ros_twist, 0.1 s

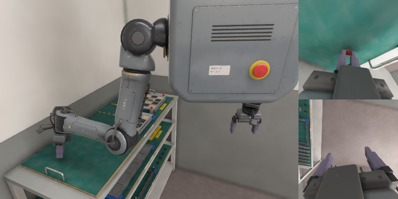R 283 -220 101, 20 0 -98, 1 -100 0, 94. L 146 666 43, -13 19 -97, -96 -27 7, 15. Base. Camera -570 177 656, 91 7 -41, 6 -100 -3

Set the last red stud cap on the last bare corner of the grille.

right_twist: {linear: {x: 0.000, y: 0.000, z: 0.000}, angular: {x: 0.00, y: 0.00, z: 0.00}}
right_gripper: {position: 0.094}
left_twist: {linear: {x: 0.003, y: -0.003, z: 0.003}, angular: {x: 0.62, y: 0.18, z: 0.30}}
left_gripper: {position: 0.010}
cmd_vel: {linear: {x: 0.000, y: 0.000}, angular: {z: 0.00}}
